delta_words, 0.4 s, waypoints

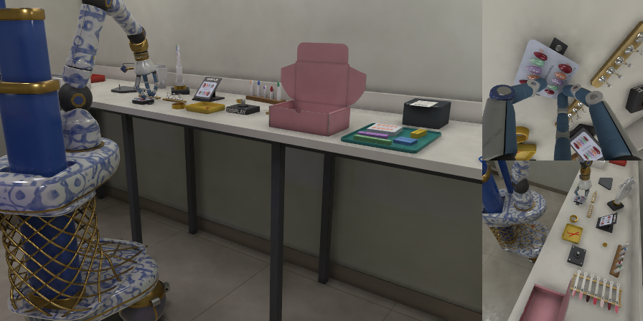R -391 315 1953, 12 98 16, 60 -20 78, 20, tips 0 -36 145, 8 4 147, -7 4 147. Base. Camera 1153, 0 30 95, 100 1 0

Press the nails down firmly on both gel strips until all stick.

R up 2 near 1 tipnear 1 tipleft 1 close 1t500502502i500500500m501500500
